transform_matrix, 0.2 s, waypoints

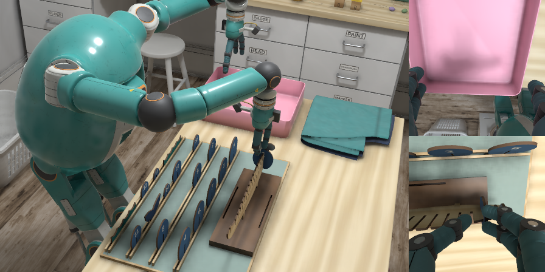R 572 -95 139, -1 8 -100, -1 100 8, 12, tips 0 -15 145, 12 14 147, -12 13 146. L 373 287 189, 1 0 -100, 0 -100 0, 126, tips 0 75 145, 12 -74 147, -12 -74 147. Base. Camera 830 -1384 1062, -25 78 -57, 94 33 4
right matrix: -1.000 -0.008 -0.011 0.572 -0.008 0.996 0.084 -0.095 0.011 0.084 -0.996 0.139; gripper: 0.012; thumb: 0.000 -0.015 0.145; index: 0.012 0.014 0.147; middle: -0.012 0.013 0.146
left matrix: 1.000 -0.001 0.005 0.373 -0.001 -1.000 0.001 0.287 0.005 -0.001 -1.000 0.189; gripper: 0.126; thumb: 0.000 0.075 0.145; index: 0.012 -0.074 0.147; middle: -0.012 -0.074 0.147
base: 0.000 0.000 0.000

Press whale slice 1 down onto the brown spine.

right matrix: -1.000 -0.007 -0.014 0.572 -0.008 0.997 0.082 -0.095 0.013 0.082 -0.997 0.128; middle: -0.012 0.014 0.147
